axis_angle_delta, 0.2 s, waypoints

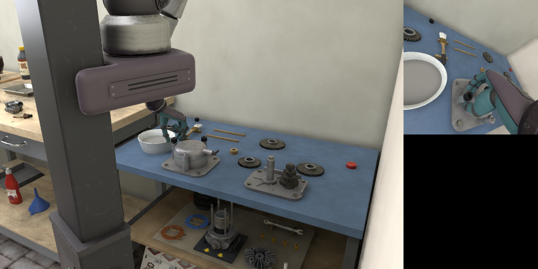R 350 297 91, 0 0 -100, 98 -17 0, 27, tips 15 26 124, 24 68 125, 6 67 125, -10 40 66, -21 39 59. Base. Camera -314 -638 572, 60 70 -38, 76 -65 -1

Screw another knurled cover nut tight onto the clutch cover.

position: -0.1 -0.1 0.0; rotation: 0.01 0.00 1.00 55.7; gripper: 2.7; thumb: 0.0 0.0 0.0; index: 0.0 0.0 0.0; middle: 0.0 0.0 0.0; ring: 0.0 0.0 0.0; little: 0.0 0.0 -0.1
base: 0.0 0.0 0.0
